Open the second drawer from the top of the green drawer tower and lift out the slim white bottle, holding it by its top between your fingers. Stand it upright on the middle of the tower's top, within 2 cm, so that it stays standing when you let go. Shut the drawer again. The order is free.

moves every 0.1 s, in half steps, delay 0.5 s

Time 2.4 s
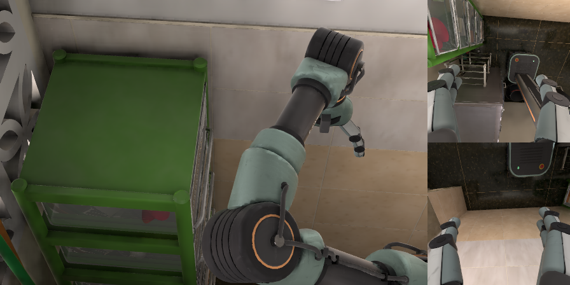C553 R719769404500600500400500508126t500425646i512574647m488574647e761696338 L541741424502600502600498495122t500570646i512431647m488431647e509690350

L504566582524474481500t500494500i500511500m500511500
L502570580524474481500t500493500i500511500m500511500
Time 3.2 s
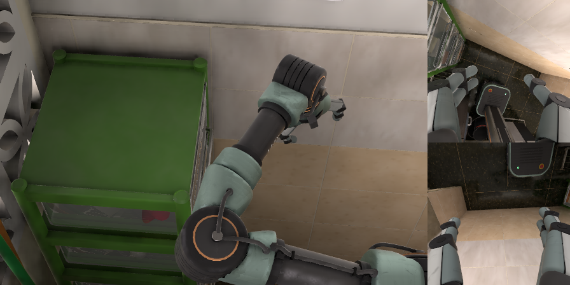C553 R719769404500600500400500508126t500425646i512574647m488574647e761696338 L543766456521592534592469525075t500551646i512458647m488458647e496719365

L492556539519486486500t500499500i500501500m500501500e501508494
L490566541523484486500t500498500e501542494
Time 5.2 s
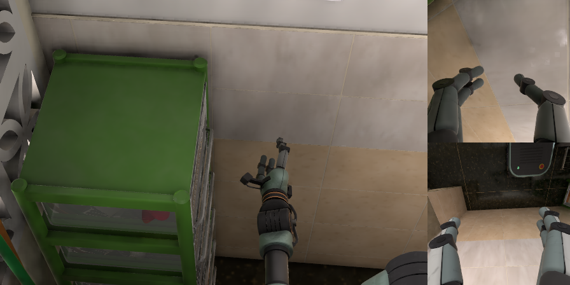C553 R719769404500600500400500508126t500425646i512574647m488574647e761696338 L531840490502520598539409517050t500534646i512467647m488467647e530805356

L479542470511464493500
L476538464509462491500
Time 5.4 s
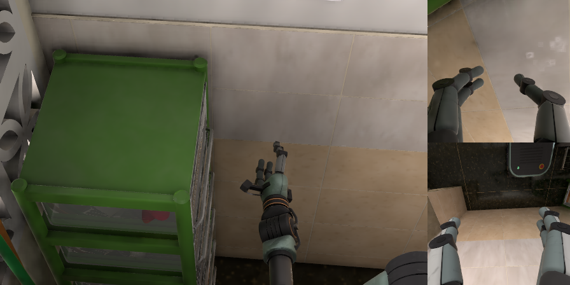C553 R719769404500600500400500508126t500425646i512574647m488574647e761696338 L529843489497517599536408517050t500534646i512467647m488467647e533807356

L476532462509462491500
L478528462507462491500
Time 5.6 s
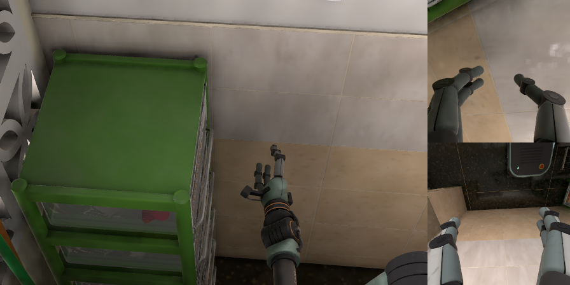C553 R719769404500600500400500508126t500425646i512574647m488574647e761696338 L528845488491515599533407517050t500534646i512467647m488467647e536808356

L478524460507462491500
L478520460507462491500
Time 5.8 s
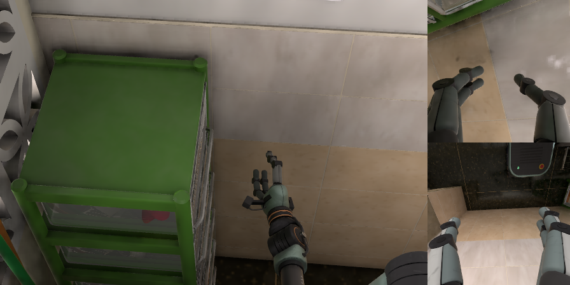C553 R719769404500600500400500508126t500425646i512574647m488574647e761696338 L526850485479511597528406517050t500534646i512467647m488467647e541811356

L478518458507462491500
L478514460505462491500
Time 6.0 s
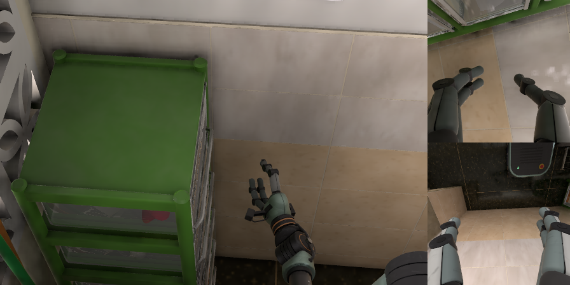C553 R719769404500600500400500508126t500425646i512574647m488574647e761696338 L523854482467509594523404517050t500534646i512467647m488467647e545812356

L480514458505462489500
L480510460505462489500
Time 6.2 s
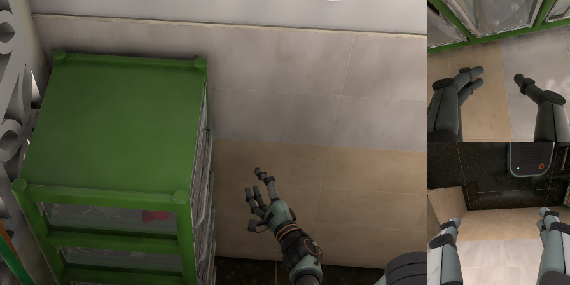C553 R719769404500600500400500508126t500425646i512574647m488574647e761696338 L520856478454508589517403517050t500534646i512467647m488467647e549814356

L480510460505460491500
L480508462505462491500
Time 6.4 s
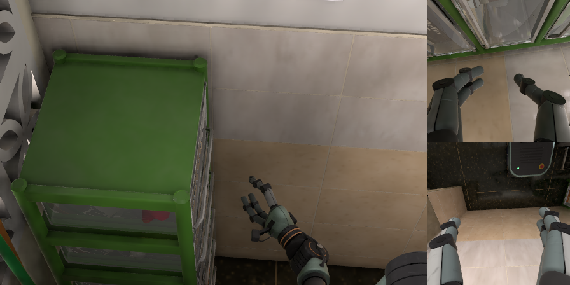C553 R719769404500600500400500508126t500425646i512574647m488574647e761696338 L517859473443507582512402517050t500534646i512467647m488467647e553815356

L482508464505462489500
L482504466507462489500
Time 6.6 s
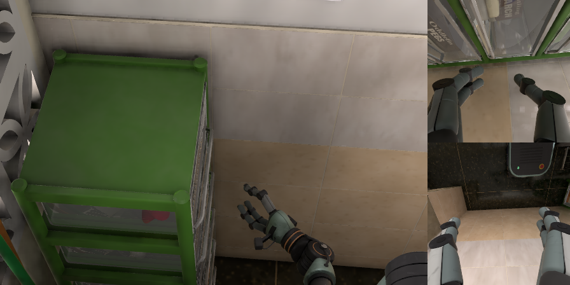C553 R719769404500600500400500508126t500425646i512574647m488574647e761696338 L514860469433508573506402516050t500534646i512467647m488467647e556816357

L485504467507462491500
L487502471505464491500
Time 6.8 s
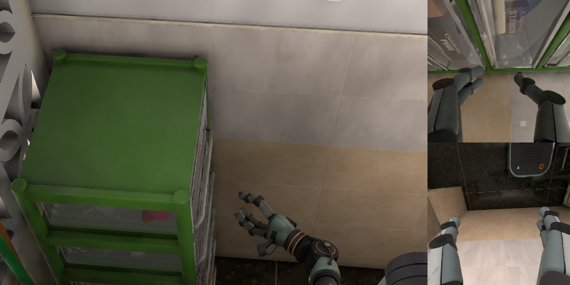C553 R719769404500600500400500508126t500425646i512574647m488574647e761696338 L512862464423509563500401515050t500534646i512467647m488467647e558816358

L488502477503468492500
L490500483503476494500
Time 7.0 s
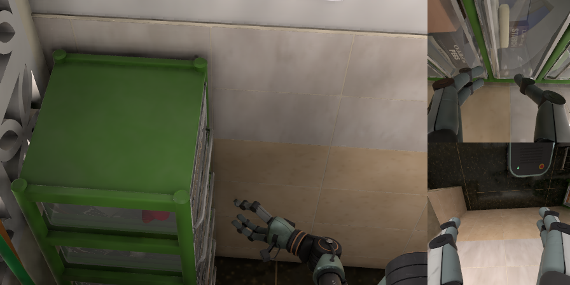C553 R719769404500600500400500508126t500425646i512574647m488574647e761696338 L510863460416511553495401513050t500534646i512467647m488467647e560816360

L495500488502486496500
hold
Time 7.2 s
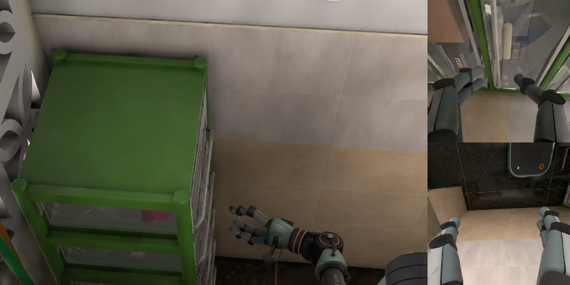C553 R719769404500600500400500508126t500425646i512574647m488574647e761696338 L508863456410513541490401509050t500534646i512467647m488467647e561816363

hold
hold
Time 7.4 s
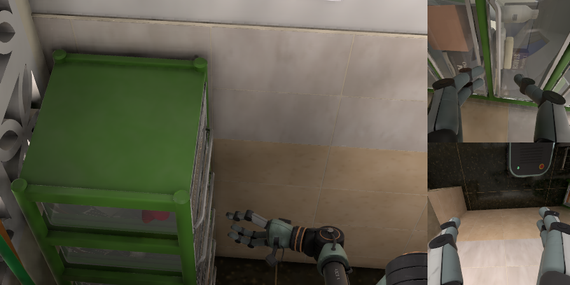C553 R719769404500600500400500508126t500425646i512574647m488574647e761696338 L507864453406515530486401506050t500534646i512467647m488467647e563816366

hold
L498498498
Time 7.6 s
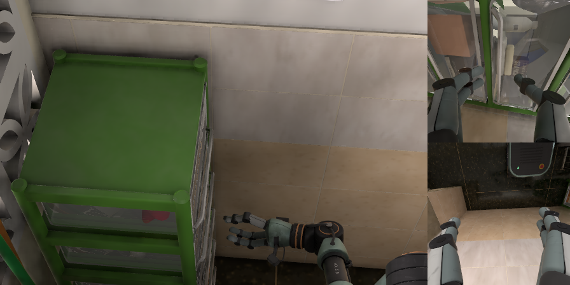C553 R719769404500600500400500508126t500425646i512574647m488574647e761696338 L506864452404517523484401504050t500534646i512467647m488467647e563816369

L498496498
hold
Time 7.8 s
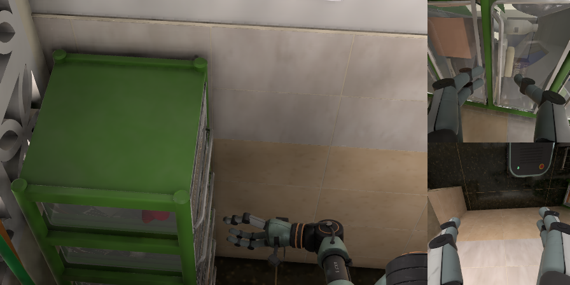C553 R719769404500600500400500508126t500425646i512574647m488574647e761696338 L506864451404517522483402504050t500534646i512467647m488467647e563816369

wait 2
L481504496500494500500t500492500i500508500m500508500
L463508494500490500500t500488500i500512500m500512500
